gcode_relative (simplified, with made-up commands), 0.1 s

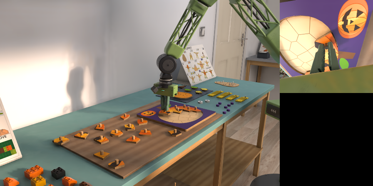R 765 -170 36, 0 0 -100, 64 -76 0, 11. Base. Camera 1265 1012 497, -29 -92 -28, -96 30 0

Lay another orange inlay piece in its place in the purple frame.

G91 G1 X0.1 Y0.0 Z-2.1 A0.0 B0.0 C0.0 S8.4
